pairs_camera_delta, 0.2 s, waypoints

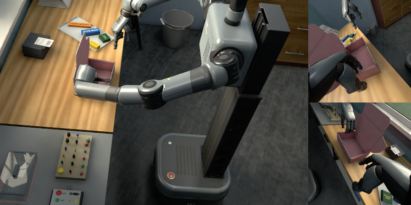R -157 -322 1877, 20 68 71, -87 46 -20, 33, tips 20 25 124, 29 106 123, 6 44 75, -13 40 67. L -284 -59 1701, -5 70 71, 8 72 -69, 36, tips 16 -19 124, 26 -74 125, 6 -69 121, -15 -71 119. Base. Camera 2095, 11 -66 -74

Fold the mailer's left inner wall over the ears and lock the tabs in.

R: position x=+2 y=-5 z=+17 rotation rx=-1.1 ry=-3.0 rz=+4.5 grip=+15 thumb thumb_x=-3 thumb_y=-24 thumb_z=+0 index index_x=-1 index_y=-15 index_z=+2 middle middle_x=+0 middle_y=+0 middle_z=+0 ring ring_x=+0 ring_y=+0 ring_z=+0 | L: position x=+2 y=+5 z=-4 rotation rx=-1.7 ry=+1.3 rz=-1.3 grip=+5 thumb thumb_x=+0 thumb_y=+0 thumb_z=+0 index index_x=+0 index_y=+0 index_z=+0 middle middle_x=+0 middle_y=-12 middle_z=+7 ring ring_x=-1 ring_y=-7 ring_z=+3
